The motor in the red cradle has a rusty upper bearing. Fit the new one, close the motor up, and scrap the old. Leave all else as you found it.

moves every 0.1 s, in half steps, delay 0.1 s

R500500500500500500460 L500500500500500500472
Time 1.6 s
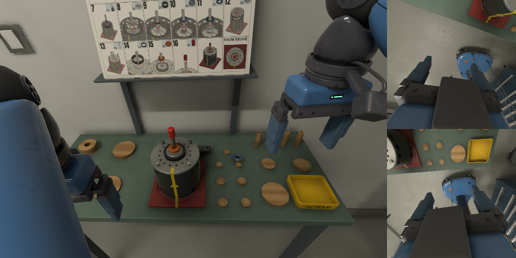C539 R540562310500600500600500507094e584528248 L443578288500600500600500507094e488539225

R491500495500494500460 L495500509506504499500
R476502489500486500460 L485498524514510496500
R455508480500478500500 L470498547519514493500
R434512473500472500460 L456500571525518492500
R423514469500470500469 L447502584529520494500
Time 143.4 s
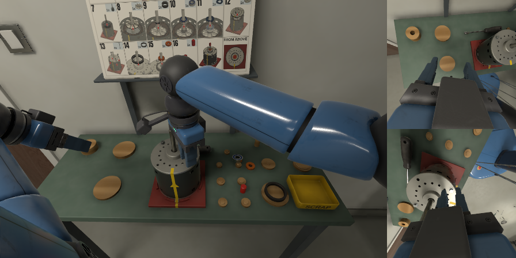C539 R486592330500600500547500412022e547532278 L414578335520582554594500466066e463544253

R500518498
R500516500
hold
hold
R500500500500500500478
hold
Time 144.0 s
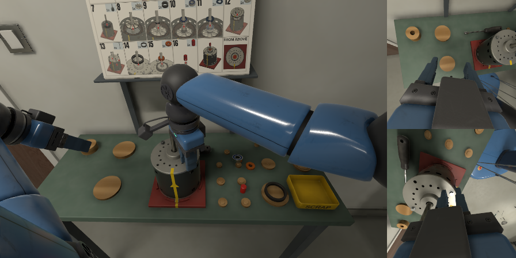C539 R486596330500600500547500412022e547532278 L414578335520582554594500466066e463544253

hold
hold
hold
hold
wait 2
R502498498500452500500
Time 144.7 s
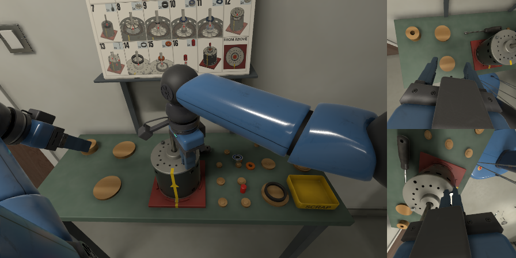C539 R486596330500600500547500412009e547532278 L414578335520582554594500466066e463544253

R502498498500402500500
R500498498500386500500
R500498498500384498500
R500498498500384498500
R500498498500386500500
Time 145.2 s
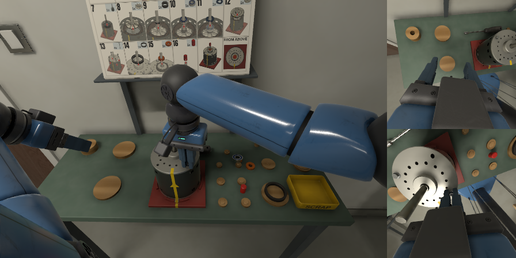C539 R486596330500600500599500485009e547532278 L414578335520582554594500466066e463544253

R500498498500386500500
R500498498500384500500
R500498498500384500500
R500498498500384498500
R500498498500384498500
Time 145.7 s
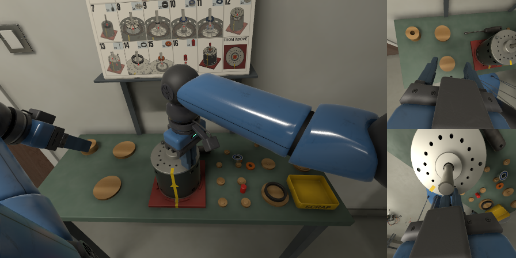C539 R486596330500600500558500582009e547532278 L414578335520582554594500466066e463544253

R500498498500384500500
R500498498500386500500
R500498498500386500500
R500498498500384500500
R500498498500384500500
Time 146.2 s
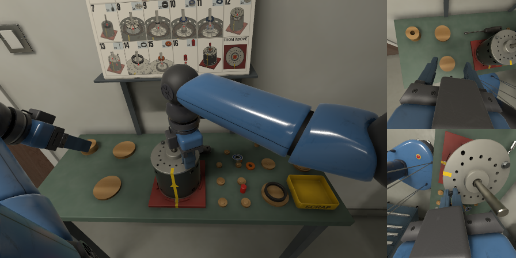C539 R486596330500600500453500588009e547532278 L414578335520582554594500466066e463544253

R500498498500384498500
R500498498500386498500
R500498498500386500500
R500498498500384500500
R500498498500384500500
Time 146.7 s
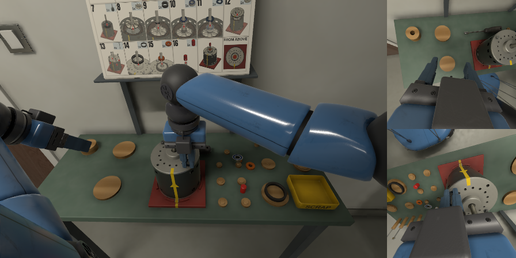C539 R486596330500600500400500497009e547532278 L414578335520582554594500466066e463544253

R500498498498392500514
R500498498500434500509
R500500498500478500500
hold
hold
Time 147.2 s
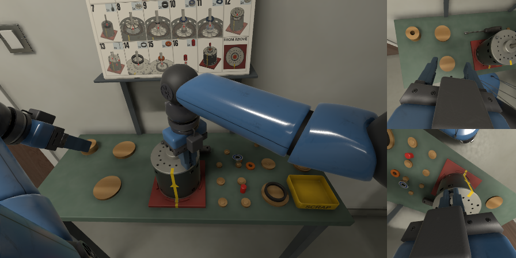C539 R486596330500600500421500438019e547532278 L414578335520582554594500466066e463544253

hold
R502498500500508500500
R502498500500548500500
R500500500500592500500
R500500500500610500500
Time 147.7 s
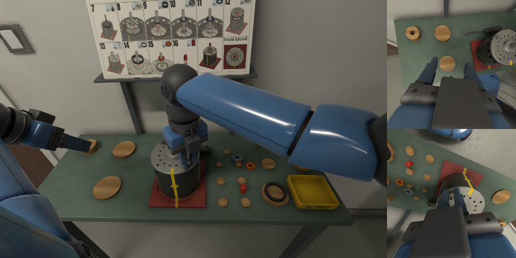C539 R486596330500600500408500461018e547532278 L414578335520582554594500466066e463544253

R500500500500612500500
R500500500500612500500
R500498500500614500500
R500498500500614500500
R502500500500614500500
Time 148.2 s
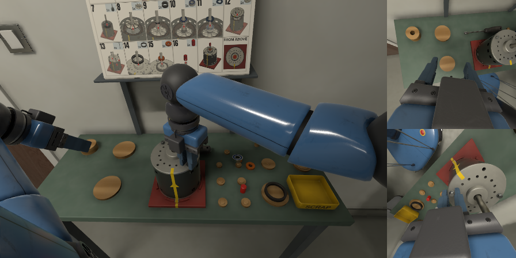C539 R486596330500600500416500554018e547532278 L414578335520582554594500466066e463544253

R502500500500612500500
R500500500500612500500
R500500500500614500500
R500500500500614500500
R500498498500612500500
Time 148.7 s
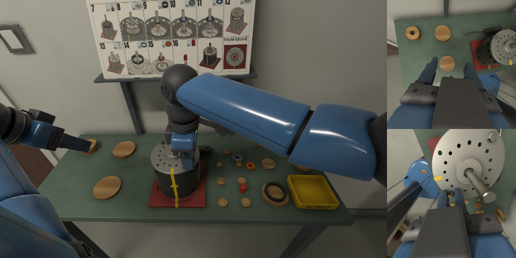C539 R486596330500600500521500598018e547532278 L414578335520582554594500466066e463544253

R500498498500612500500
R500500500500614500500
R500500500500614500500
R500500500500614500500
R500500500500612500500
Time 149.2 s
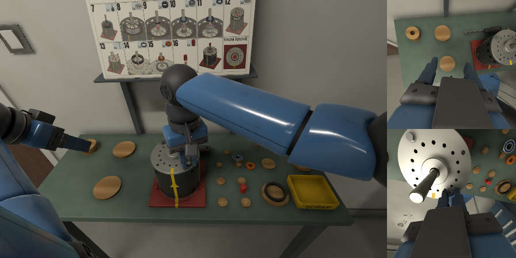C539 R486596330500600500596500527018e547532278 L414578335520582554594500466066e463544253

R500498500500612500500
R500498500500612500500
R500500500500614502500
R502500500502614502500
R502500500500612500500
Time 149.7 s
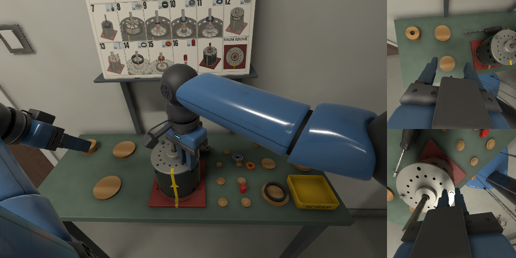C539 R486596330500600500568500427018e547532278 L414578335520582554594500466066e463544253

R500500498500604500482
R500498500500566500500
hold
R500500500
hold
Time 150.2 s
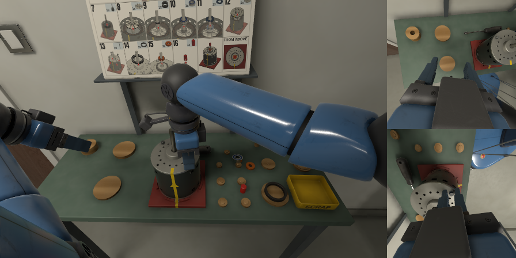C539 R486596330500600500514500401018e547532278 L414578335520582554594500466066e463544253

hold
hold
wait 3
R500500498500452500500
R500498498500404500500
R500500498500388500500
